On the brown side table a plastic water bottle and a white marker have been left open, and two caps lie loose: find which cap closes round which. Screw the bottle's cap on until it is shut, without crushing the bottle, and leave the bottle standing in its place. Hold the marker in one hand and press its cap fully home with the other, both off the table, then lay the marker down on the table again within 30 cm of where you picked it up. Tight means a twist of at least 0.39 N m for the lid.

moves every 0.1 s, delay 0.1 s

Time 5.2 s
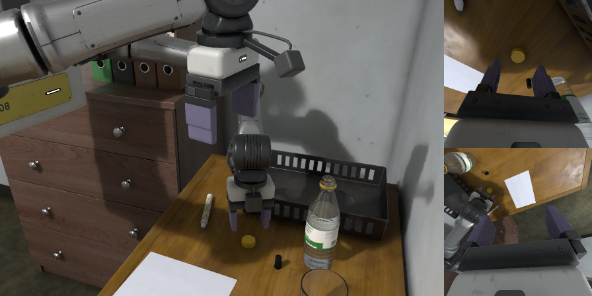C527 R500555371500600500445500416094e423529352 L514637421500600500599500513060e507567499

L500516501
L500523501
L500524500
L500522500
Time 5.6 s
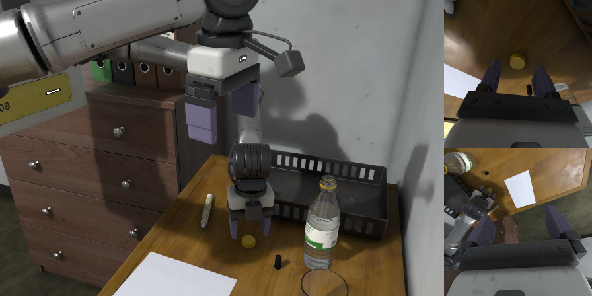C527 R500555371500600500445500416094e423529352 L514645421500600500599500513052e506572497

L500517500
L500510500
hold
hold
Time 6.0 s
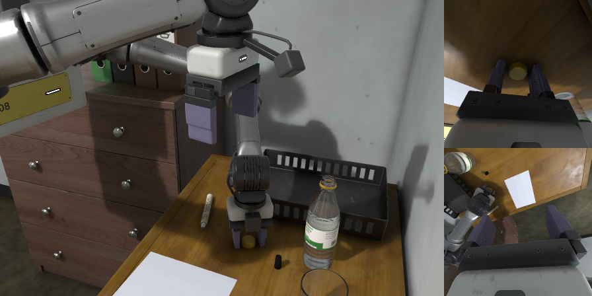C527 R500555371500600500445500416094e423529352 L514650421500600500599500513046e505574497

L500499500500500500460
L500499500500500500460
L500500500500500500460
hold
hold
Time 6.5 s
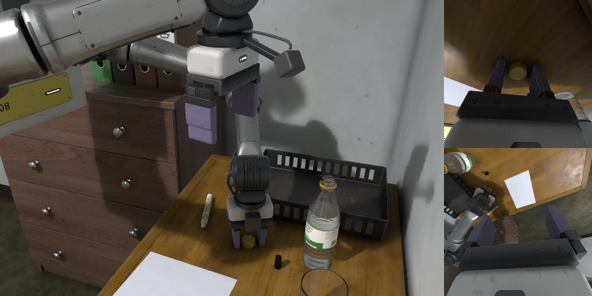C527 R500555371500600500445500416094e423529352 L514650421500600500599500513046e505574497

L500500500500500500461
hold
hold
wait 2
L500489500
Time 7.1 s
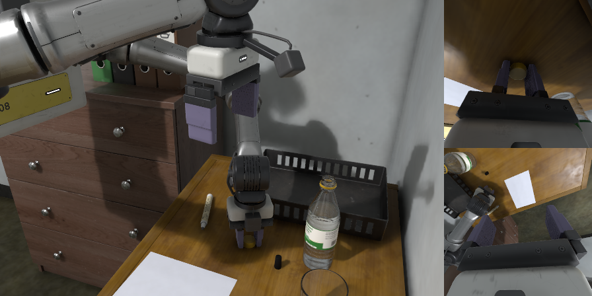C527 R500555371500600500445500416094e423529352 L514650421500600500599500513030e505574497

L500478500500498500500
L501471500500488500500
L501471500500477500500
L501470499500470500500
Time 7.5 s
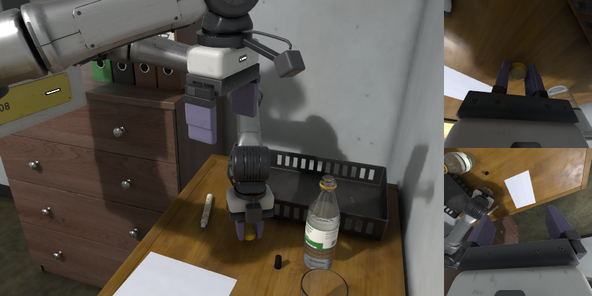C527 R500555371500600500445500416094e423529352 L514641421500600500597500524030e506570499

L503470498500469500500
L506469497500469500500
R501501500 L508470497500468500500
R503505502500498498500 L508470496500468500500e502485499
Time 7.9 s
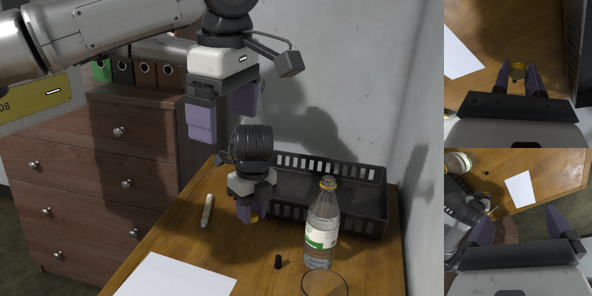C527 R500555371500600500445500416094e423529352 L515628420500600500577500564030e507565500

R505511505499496494500 L508471496500468500500e502484497
R510522509498494489500 L509470496500468500500
R515532513497491485500 L508470496500468500500
R520542516497487481500 L508470496500469500500
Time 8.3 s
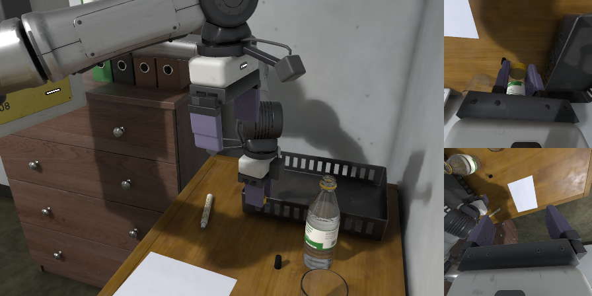C527 R502559373508600499450503414094e423531350 L519617419500600500545500589030e508560499

R524546519496485477500 L508470496500469500500
R525549521496485475500 L509470497500468500500
R525549522496485475500 L509471496500468500500
R525550522496484475500 L511473495500468500500
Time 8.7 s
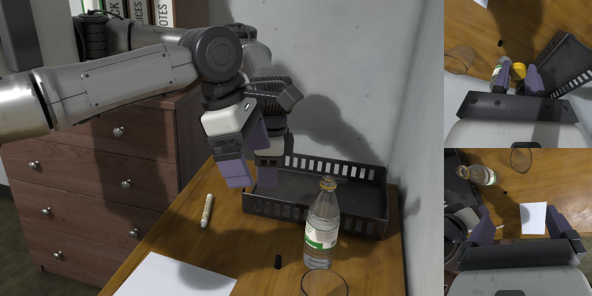C527 R512578380538592498470511405094e421544345 L522605417500600500501500600030e508554498

R525549522496484475500 L514476494500469500500
R524549522496484475500 L518480492500469500500
R523548522496485475500 L522484490500468500500
R523547522496485475500 L525488489500468500500
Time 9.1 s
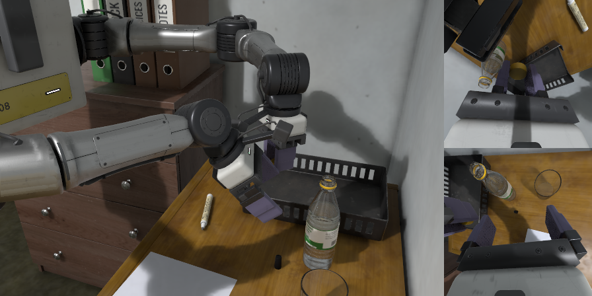C527 R523601391570571508500511401094e420565346 L529594414500600500451500587030e508549492

R522545522496485476500 L526492489500469500500
R517537518496488480500 L527497488500469500500
R512527513497492485500 L528500488500469499500
R508517507498495491500 L526502488500471499500
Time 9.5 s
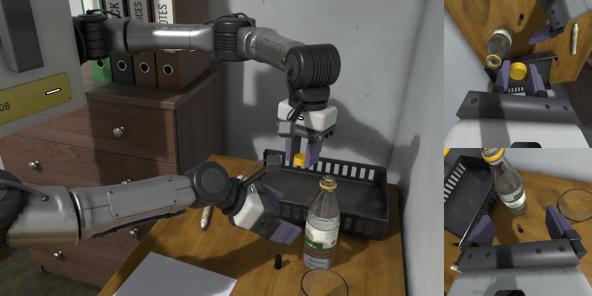C527 R530617399585549519519504402094e420580352 L539591410499600500421499561030e506548485

R505511504499496495500 L524502489500474499500
R502505502500498497500 L518502492500481500500
R501502500 L511501495500488500500
L505501498500494499500
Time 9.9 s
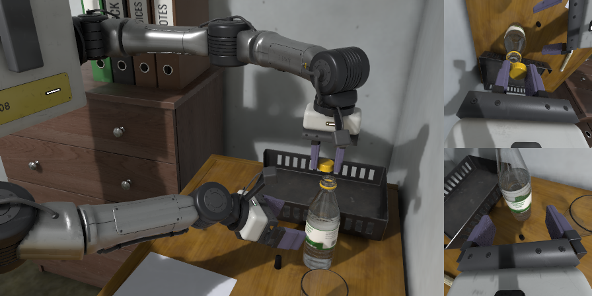C527 R532622401588541523526500403094e420587355 L549591406499600500403499526030e503548473

hold
hold
hold
hold
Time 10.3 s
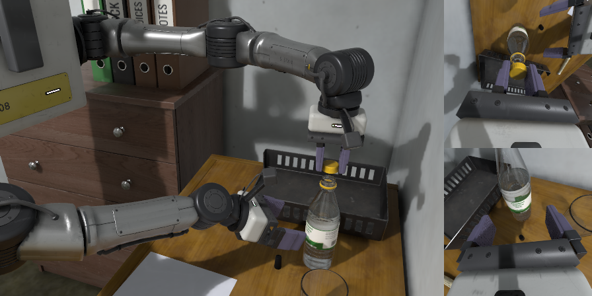C527 R533622401588541523525500403094e420587355 L550592406500600500403500523030e502548472

R507500501 L500502500500500501505
R516500504 L501504500
R525499507 L501506500500500500500
R530500509 L501506501
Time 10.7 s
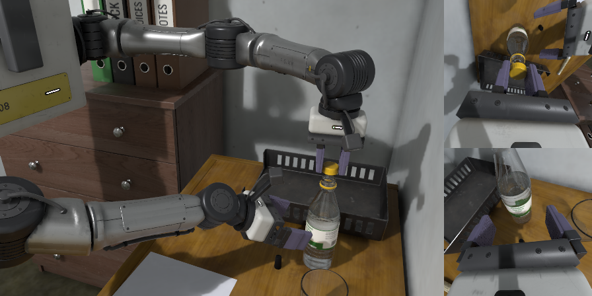C527 R537622402588541523525500403094e422586358 L550593406500600500403500523030e502548472

R531500509 L500506501
R529500508499500500496 L500505500
R524500506
R517499504
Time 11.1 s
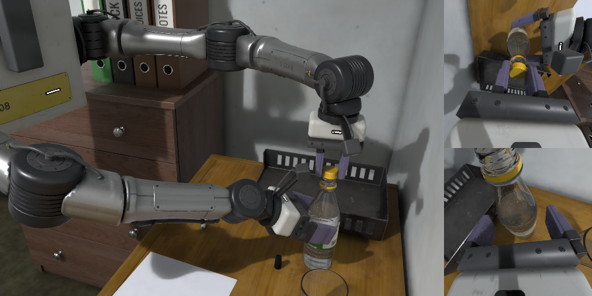C527 R550622406588541523526500403094e435577375 L550595406500600500403500523030e502550472

R509499502 L500500500
R503499500500500500496
hold
R499501500500500500496
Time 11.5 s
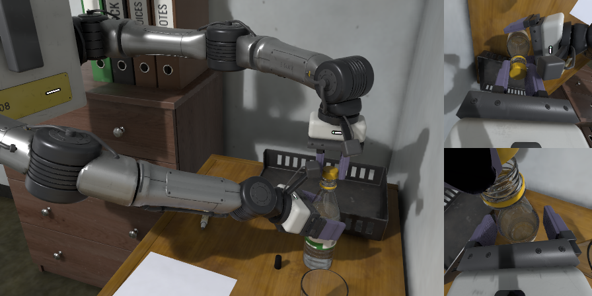C527 R553622407588540523526500403086e437574380 L550595406500600500403500523030e502550472

hold
R500500500500500500496
hold
R500500500500500500496
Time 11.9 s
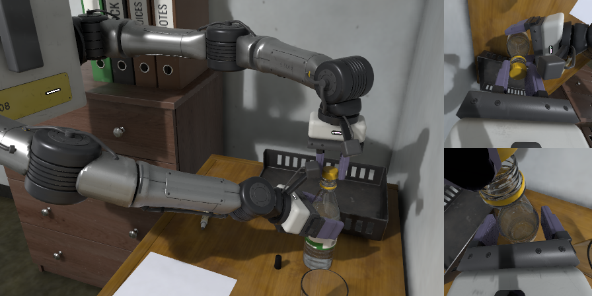C527 R553622407588540523526500403078e437575379 L550595406500600500403500523030e502550472

hold
R500501500500500500496
R500500500
R500500500500500500496
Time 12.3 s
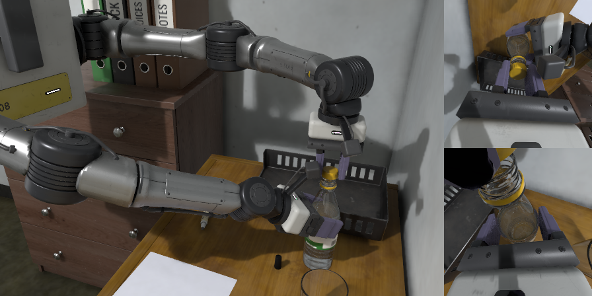C527 R553622407588540523526500403070e437575380 L550595406500600500403500523030e502550472

R500500500
R500500500500500500496
hold
R500500500500500500496
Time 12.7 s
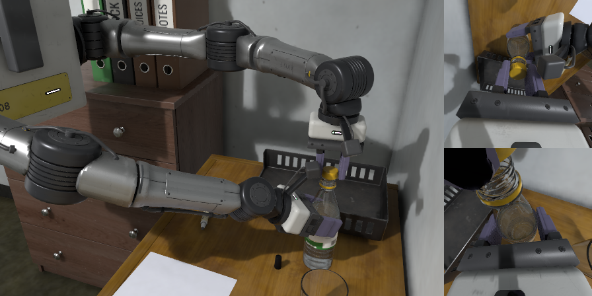C527 R553622406589540523525500403063e437575380 L550595406500600500403500523030e502550472

hold
R500500501500500500496
hold
R500500501500500500496
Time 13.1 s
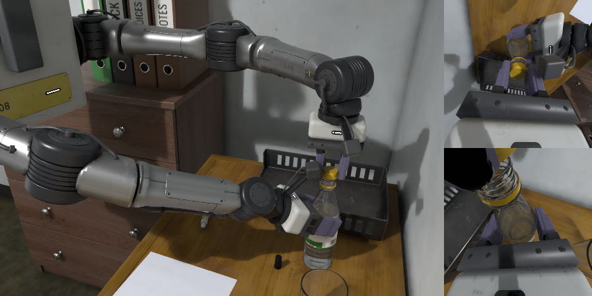C527 R553622407589540523525500403059e437575380 L550595406500600500403500523030e502550472

hold
R500500500500500500496
hold
R500500500500500500505
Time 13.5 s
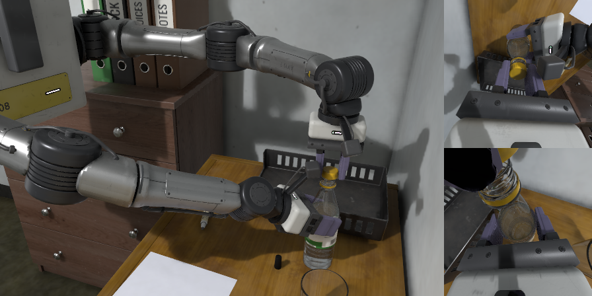C527 R553622407589540523525499403058e437575380 L550595406500600500403500523030e502550472

hold
hold
L500501501500500500490
L500502502
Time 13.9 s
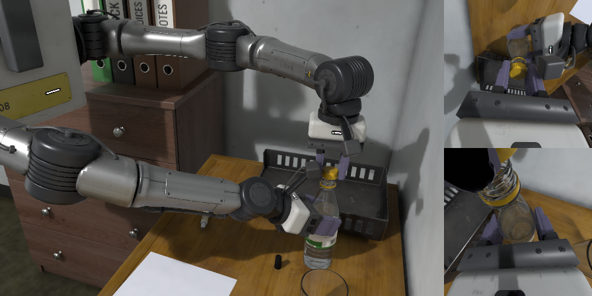C527 R553622407589540523525499403057e437575380 L550595406500600500403500523030e502550472

L500504502
L499506501
L499507500
L500507500
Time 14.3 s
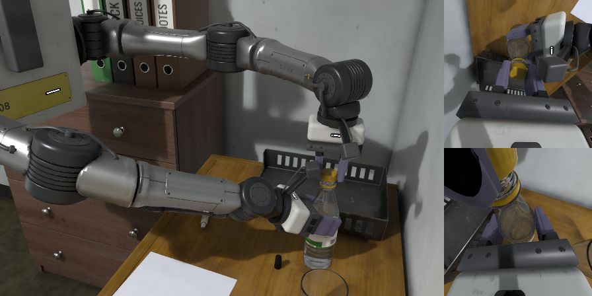C527 R553622407589540523525499403057e437575380 L550597406500600500403500523030e503551473

hold
hold
R500500500500500500500 L500501500
hold
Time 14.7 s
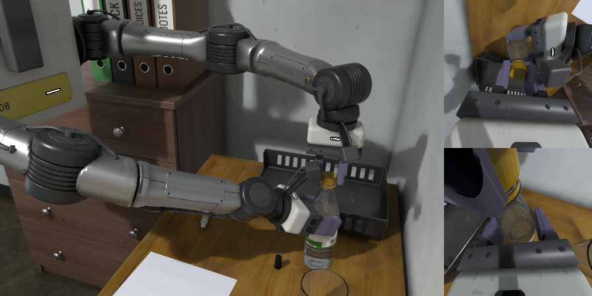C527 R553622407588541523525500403057e437575380 L550598406500600500403500523030e503552473

L500501500500502500500
L500501500500515500500
L500501501500530500500
L500501500500540500500
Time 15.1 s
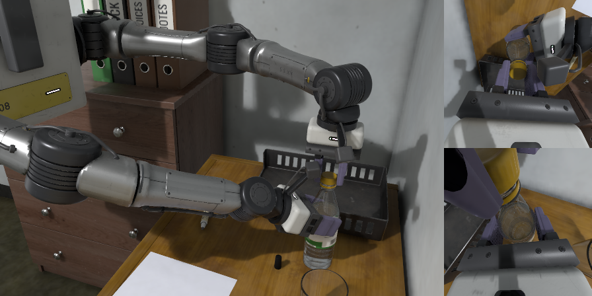C527 R553622407588541523525500403057e437575380 L550598406500600500410500543030e503552473

L500502500500544500500
L500502500500546500500
L500502501500547499500
L500502501500546499500
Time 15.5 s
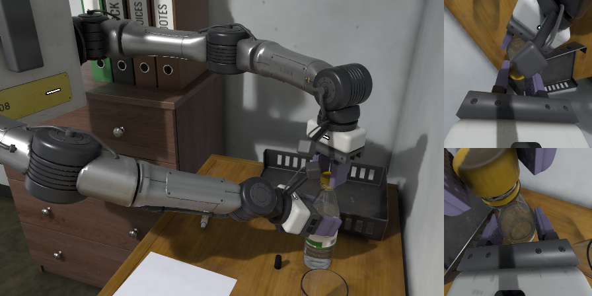C527 R553622406588541523525500403057e437574380 L550598406500600500447500585030e503552473

L500501500500546500500
L500501500500546500500
L500502500500547499500
L500502500500547499500
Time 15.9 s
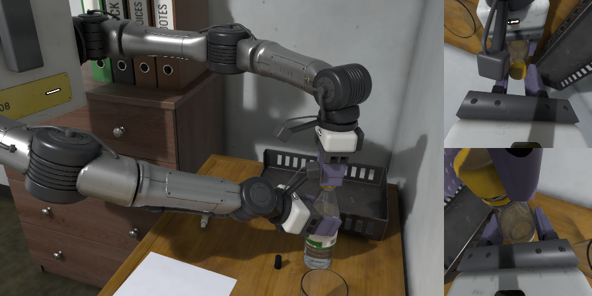C527 R553622406589540523525500403057e437575380 L550599406500600500519500598030e503552473

L500502500500546500500
L500502500500546500500
L500501500500546499500
L500501500500546499500
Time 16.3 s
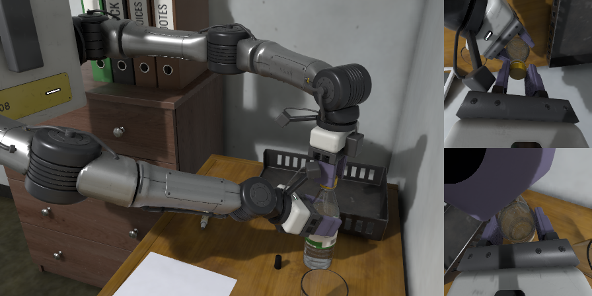C527 R553622406589540523525500403057e437575380 L550599406500600500576500566030e503552473

L500501500500546500500
L500501499500547500500
L500502499500547500500
L500502500500546500500
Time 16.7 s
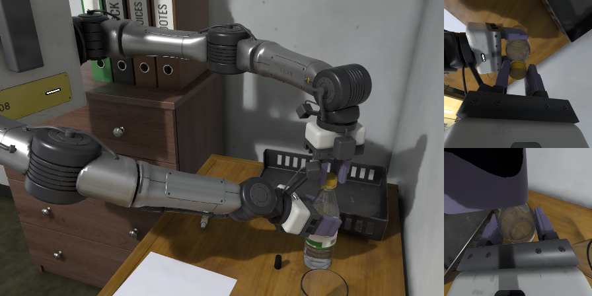C527 R553622406588540523525500403057e437575379 L550599406500600499599500513030e503552473

R500500501 L500502500500546500500
L500501500500546500500
L499501500500546500500
L499502500500547500500
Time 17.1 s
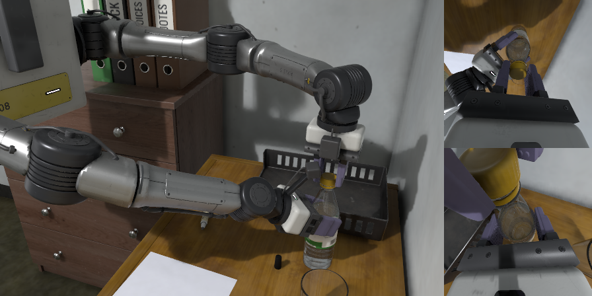C527 R553622406589540523525500403057e437575379 L550599406500600500582500442030e503552473

L500502500500547500500
L500501500500546500500
L499502500500546500500
L499502500500544500500
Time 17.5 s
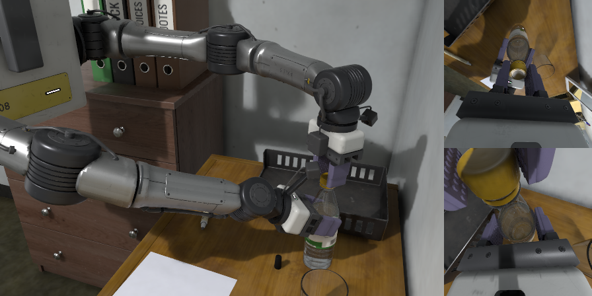C527 R553622406589540523525500403057e437575379 L550599406500600500536500407030e503552473

L500502500500539500500
L499501500500533500500
L499502500500528500500
L499502500500523500500
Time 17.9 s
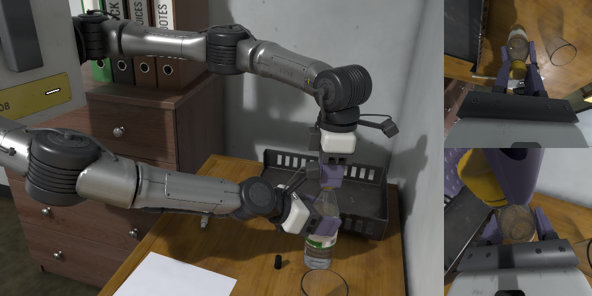C527 R553622406589540522524500403058e437575380 L550599406500600500485499401030e503552473

L500502500500518500500
L500502501500513500500
hold
hold
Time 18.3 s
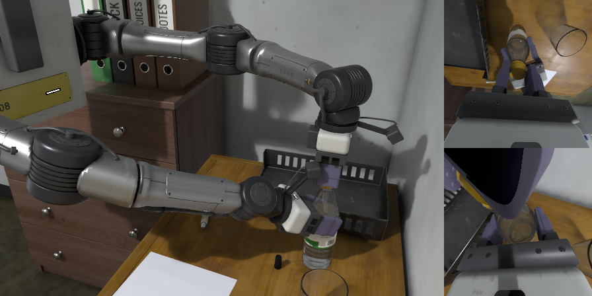C527 R553622407589540522524500403057e437575380 L550599406499600500464500407030e503552473

R498500500500499500505 L500502500500502500500
L500502500500509500500
L500502500499517500500
L500502500499521500500
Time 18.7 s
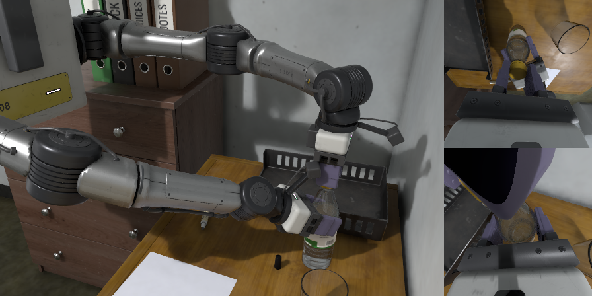C527 R553622407589540522524500403056e437575380 L550599406499600500457500410030e502552472

L500502500499521500500
L500502500499518500500
L499502501500515500500
L499502501500511500500
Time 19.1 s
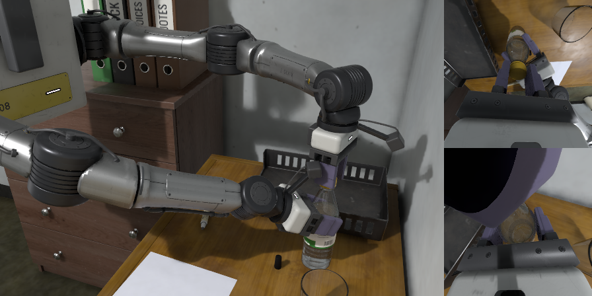C527 R553622407589540521522500403057e437576381 L550599406499600499438499422030e503552472

L500502501
hold
hold
L499500500500500500500
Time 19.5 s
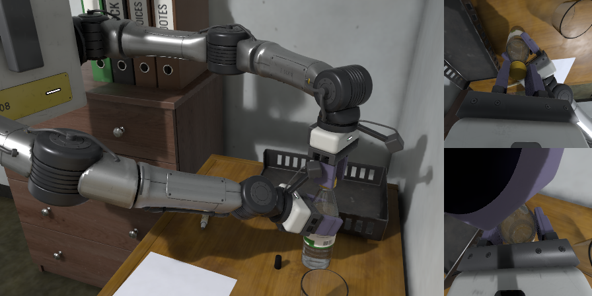C527 R554622407589540521522500403057e437576381 L550599406499600499434499425030e503552473

hold
L500500500
hold
L501500500500501500523
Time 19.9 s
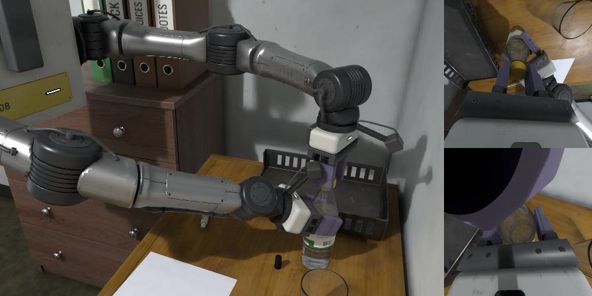C527 R553622407589540522523500403057e437576380 L550599406499600499435499424030e503552473

hold
hold
hold
hold
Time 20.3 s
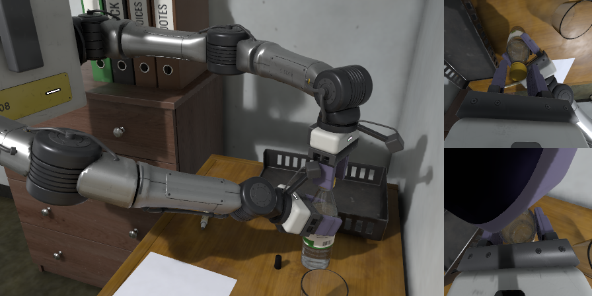C527 R553622406589540523525500403057e437575380 L550599406499600499434499425047e502552472

hold
hold
hold
R499500500500500501537
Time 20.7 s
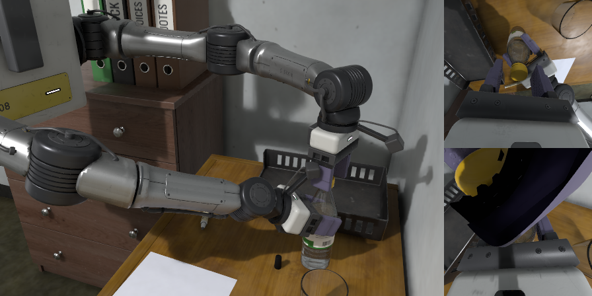C527 R553622407589540523525500403057e437575380 L550599406499600499434499425053e503552472

L500493501500502500500
L500481501500503500500
L500472501
R500500500 L500471500
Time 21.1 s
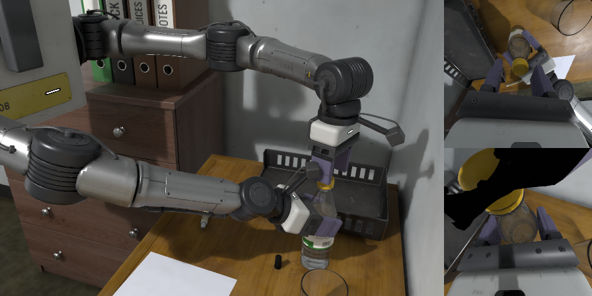C527 R553622407588541523525500403069e437575380 L550594406499600499432499427053e503550473

L500479500
hold
R493502499
R482502496
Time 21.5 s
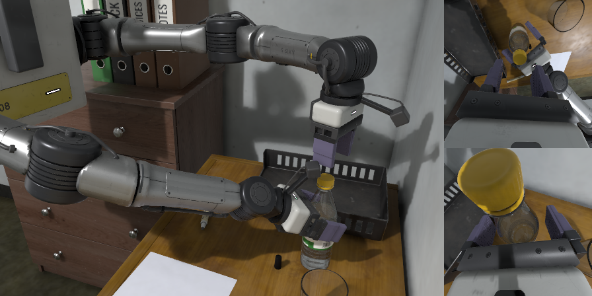C527 R552622407588541523525500403094e437574379 L550587406499600499432499427053e503546473

R468501491
R455499488 L499500499
R454499496503505503500
R460500509507513508500
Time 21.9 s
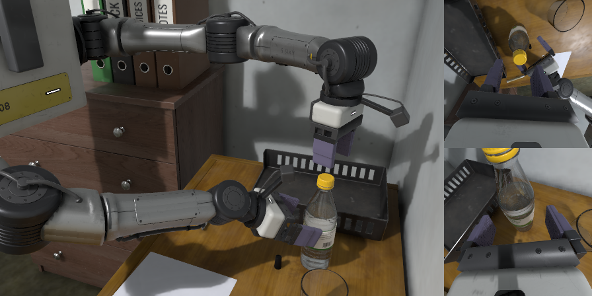C527 R538622403588541522524500403094e426584363 L550587406499600499432499427053e502546473

R469501523511520512500
R473502529513524514500
R475502532514525515500
R474502532514526515496
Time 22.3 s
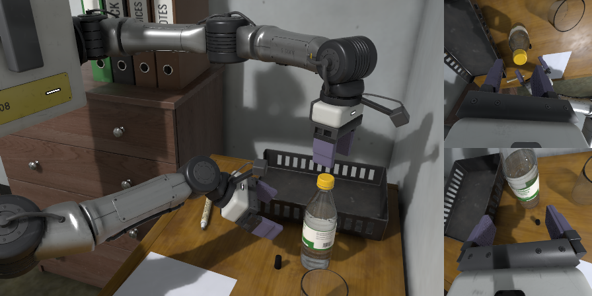C527 R523622413582557502489519402094e419597364 L550587406499600499432499427053e502546473

R474502533513526516500e514500524
R474503534514526516500e520485519
R474502533513526516500e523477518
R473502533513525516500e523476519
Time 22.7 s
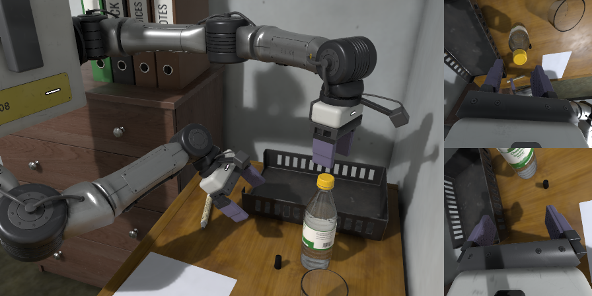C527 R512623426565574486449530419090e426594373 L550587406499600499432499427053e502546472

R472502534513525516496e521476520
R472502534514526516500e517485525
R473502535514526516496e513492527
R472502535514525516500e511495526
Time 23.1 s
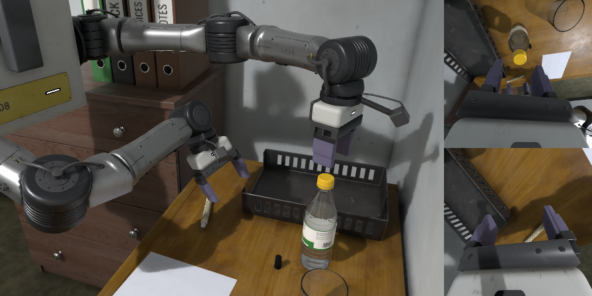C527 R502623437544588482421529446082e432588379 L550587406499600499432499427053e502546472

R474504532513525516496e509495523
R477509528513525516500e505501521
R482516521513524515496e502505516
R487522515512523514500e497511512
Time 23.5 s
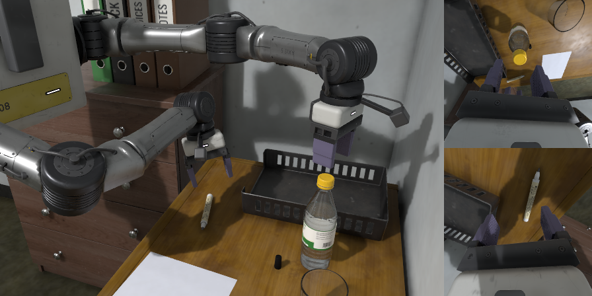C527 R490627451514599490402513487074e435588390 L550587406499600499432499427053e502546472

R493522508510519511496
R497519504508514508500
R499512501505508505496
hold
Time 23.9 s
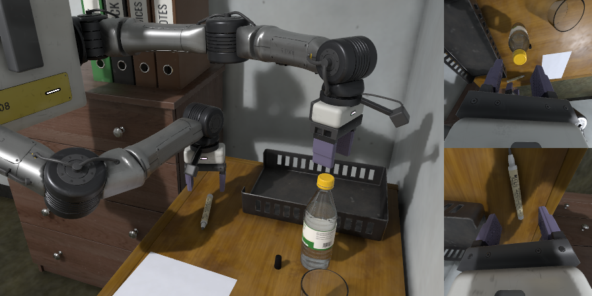C527 R488634453501600499400501508066e433592393 L550587406499600499432499427053e502546472

R500500500500500500496
hold
R500500500500500500496
hold
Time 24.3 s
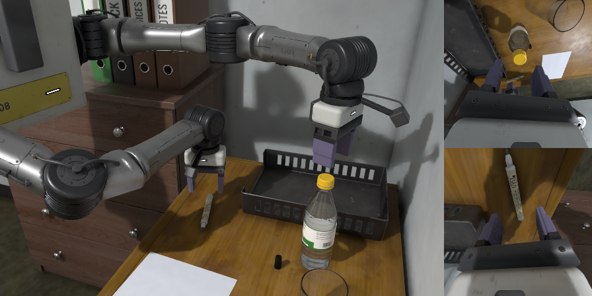C527 R488635453500600500400500509058e433593393 L550587406499600499432499427053e502546472

R500500500500500500496
hold
R500500500500500500496
hold
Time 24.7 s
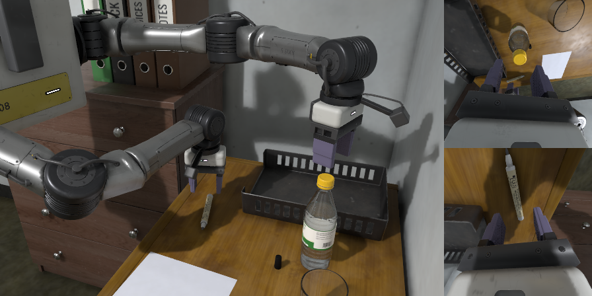C527 R488635453500600500400500510050e433593393 L550587406499600499432499427053e502546472

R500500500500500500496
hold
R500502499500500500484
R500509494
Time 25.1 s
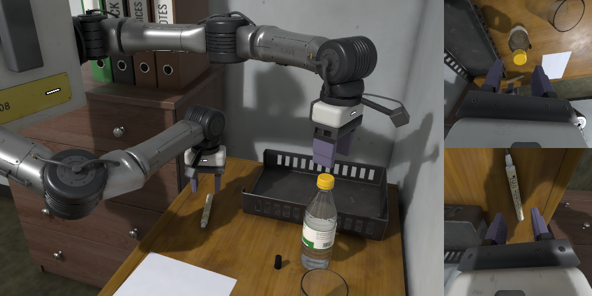C527 R488635453500600500400500510037e433593393 L550587406499600499432499427053e502546472

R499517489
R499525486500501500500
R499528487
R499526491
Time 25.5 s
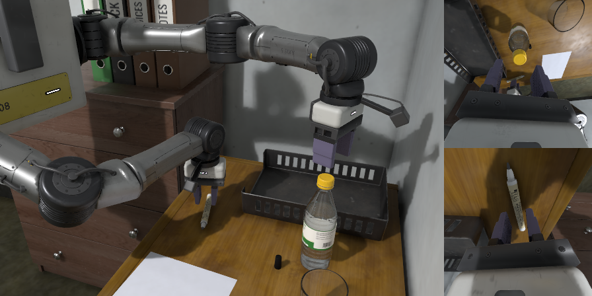C527 R488643449500600500401500510030e431595391 L550587406499600499432499427053e502546472

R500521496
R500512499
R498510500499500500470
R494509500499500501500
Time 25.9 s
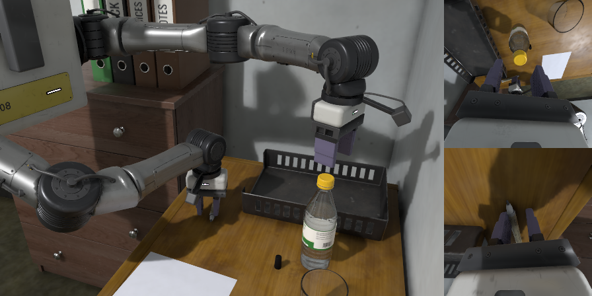C527 R490648447501600501401501511030e430598390 L551586406499600499432499427053e502546472

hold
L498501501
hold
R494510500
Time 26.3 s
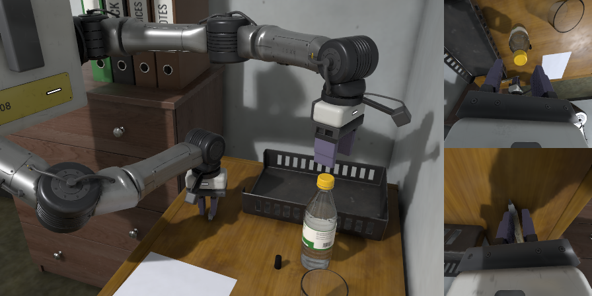C527 R489647447502600500401502511009e430598390 L550587406499600499432499427053e503546473

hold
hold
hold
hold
